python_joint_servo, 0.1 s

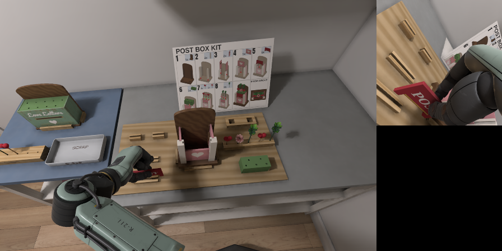R joints -44 18 74 -49 -90 51, 553 233 923, -4 -45 -89, 96 -26 9, 0, tips 20 46 148, 22 66 150, 8 54 76, -13 51 68. Torso joints 815. Base. Camera 283 143 1506, 56 -12 -82, -28 -96 -5
arm.servo_j([-0.775, 0.313, 1.286, -0.850, -1.563, 0.895])
arm.gripper.move(0.000)
arm.move_thumb(0.020, 0.046, 0.148)
arm.move_index(0.022, 0.066, 0.150)
arm.move_middle(0.008, 0.054, 0.076)
arm.move_ring(-0.013, 0.051, 0.068)
torso.move(0.815)
base.move(0.000, 0.000, 0.000)

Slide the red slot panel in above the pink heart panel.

arm.servo_j([-0.747, 0.236, 1.492, -0.853, -1.634, 0.776])
arm.move_thumb(0.021, 0.055, 0.145)
arm.move_index(0.024, 0.056, 0.146)
arm.move_middle(0.008, 0.053, 0.076)
arm.move_ring(-0.013, 0.052, 0.067)
